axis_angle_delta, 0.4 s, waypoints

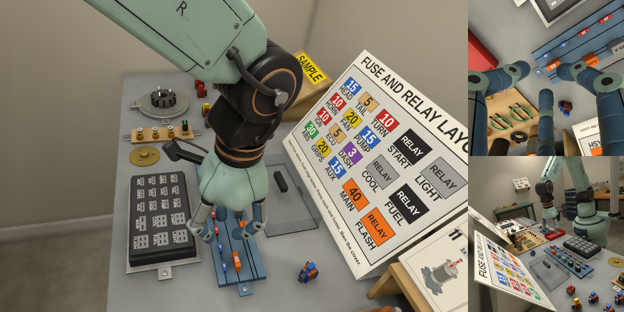R 415 84 130, -5 0 -100, 93 37 -5, 31, tips 0 -28 147, 19 11 147, -19 11 147. Base. Camera 311 -172 520, 29 69 -66, 95 -31 9

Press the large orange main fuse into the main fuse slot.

position: 1.9 -0.4 -3.3; rotation: -0.04 0.06 -1.00 15.6; gripper: 2.2; thumb: 0.0 0.9 -0.1; index: -0.2 -0.2 0.0; middle: 0.2 -0.2 0.0
base: 0.0 0.0 0.0
